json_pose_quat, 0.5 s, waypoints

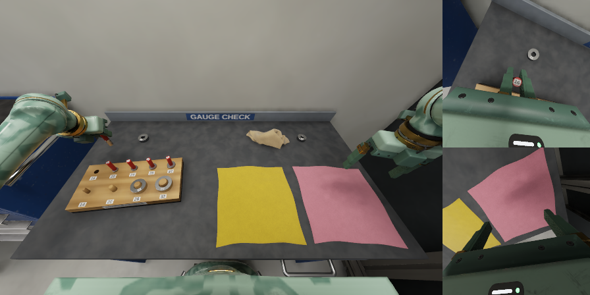R 379 -432 980, -1 -1 -100, -26 -97 1, 110. L 535 422 966, 55 10 -83, 18 -98 0, 14. Base. Head 0 50. Camera 153 0 1345, 64 0 -77, 0 -100 0
{"right": {"position": [0.379, -0.432, 0.980], "rotation": [0.004, 0.992, -0.129, -0.003], "gripper": 0.110}, "left": {"position": [0.535, 0.422, 0.966], "rotation": [0.025, -0.953, -0.088, -0.290], "gripper": 0.014}, "base": [0.000, 0.000, 0.000], "head": [-0.001, 0.871]}

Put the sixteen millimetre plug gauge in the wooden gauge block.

{"left": {"position": [0.470, 0.474, 0.947], "rotation": [0.034, -0.950, -0.120, -0.286], "gripper": 0.000}, "head": [-0.002, 0.872]}
